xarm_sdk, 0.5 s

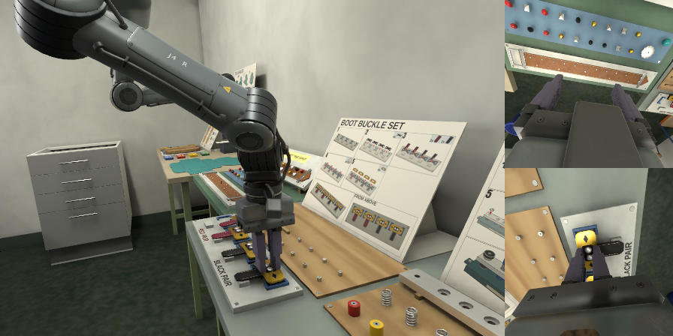R 217 -424 840, 0 0 -100, -100 0 0, 18. L 350 303 1002, 0 0 -100, 0 -100 0, 94. Base. Camera 28 -944 1130, 31 93 -20, 94 -33 -7
right.set_servo_cartesian([217.3, -424.3, 840.2, 179.9, -0.1, -89.8])
right.set_gripper_position(161)
left.set_servo_cartesian([350.4, 302.6, 1002.5, 180.0, 0.0, 0.0])
left.set_gripper_position(850)
base.move(0.0, 0.0, 0.0)

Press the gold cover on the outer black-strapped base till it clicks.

right.set_servo_cartesian([217.1, -424.3, 826.8, 179.9, -0.2, -90.0])
left.set_servo_cartesian([350.5, 303.1, 1002.5, 180.0, 0.0, 0.0])
base.move(0.0, 0.1, 0.0)
